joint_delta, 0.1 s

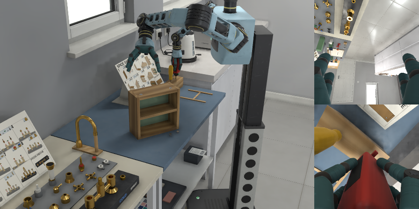R joints 91 96 -135 75 -76 47 -127, 257 -639 975, 0 0 -100, 18 -98 0, 29, tips 19 -22 131, 19 24 131, -19 20 131, -19 -19 131. L joints 130 39 -127 105 87 -108 46, 474 325 1326, 7 70 -71, -100 9 0, 112, tips 19 66 131, 19 -66 131, -19 -66 131, -19 65 132. Torso joints 930. Base. Camera 454 1830 1869, -2 -90 -43, -100 3 0

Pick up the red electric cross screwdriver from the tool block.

R500500500500500500500479t500520491i500469487m500471486r500528486 L500501500500500500500499t500499500i500500500m500500500r500500500 B500500500
